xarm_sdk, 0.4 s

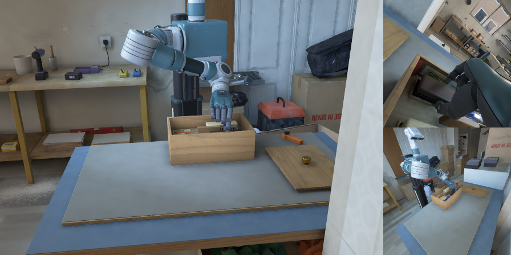R 483 -75 107, 29 -12 -95, 89 -33 31, 26, tips 16 18 124, 15 74 125, 7 45 63, -10 43 56, -22 42 50. Base. Camera 1492 -586 557, -87 33 -36, 36 93 -2
arm.set_servo_cartesian([483.4, -75.0, 107.1, 161.8, 0.7, 69.2])
arm.set_gripper_position(230)
arm.move_thumb(16.0, 18.5, 124.2)
arm.move_index(15.4, 74.0, 125.3)
arm.move_middle(6.6, 45.0, 62.9)
arm.move_ring(-10.1, 43.1, 55.6)
arm.move_little(-21.9, 42.0, 50.4)
base.move(0.0, 0.0, 0.0)

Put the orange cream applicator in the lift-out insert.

arm.set_servo_cartesian([474.4, -53.1, 148.5, 162.6, -0.2, 42.5])
arm.set_gripper_position(233)
arm.move_thumb(15.0, 18.3, 124.2)
arm.move_index(15.4, 75.0, 125.3)
arm.move_middle(6.6, 42.8, 71.6)
arm.move_ring(-10.0, 41.9, 59.9)
arm.move_little(-22.0, 39.8, 54.6)
base.move(-0.1, 0.0, 0.0)
